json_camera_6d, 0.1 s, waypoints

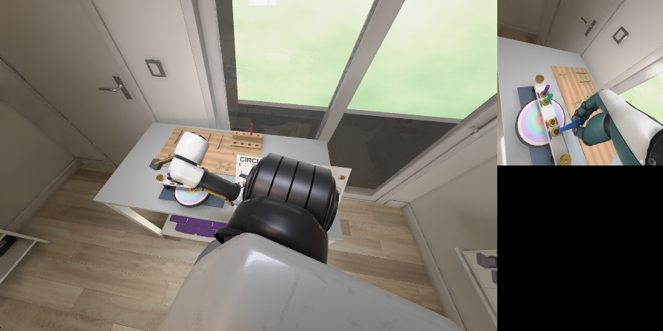R -215 4 644, 0 60 80, -51 -69 51, 2, tips 14 36 124, 24 52 125, 6 54 125, -10 43 56, -22 42 51. Base. Head -67 53. Camera 1549, 0 -60 -80
{"arm": {"position": [-0.215, 0.004, 0.644], "rotation": [-0.861, 0.407, -0.306, -0.509, -0.692, 0.512], "gripper": 0.002, "thumb": [0.014, 0.036, 0.124], "index": [0.024, 0.052, 0.125], "middle": [0.006, 0.054, 0.125], "ring": [-0.010, 0.043, 0.056], "little": [-0.022, 0.042, 0.051]}, "base": [0.000, 0.000, 0.000], "head": [-1.170, 0.926]}

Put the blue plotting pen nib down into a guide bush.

{"arm": {"position": [-0.216, 0.006, 0.648], "rotation": [-0.862, 0.403, -0.308, -0.507, -0.692, 0.514], "gripper": 0.000, "thumb": [0.016, 0.043, 0.122], "index": [0.023, 0.048, 0.123], "middle": [0.006, 0.051, 0.123], "ring": [-0.010, 0.043, 0.056], "little": [-0.022, 0.042, 0.051]}, "base": [0.000, 0.000, 0.000], "head": [-1.157, 0.920]}
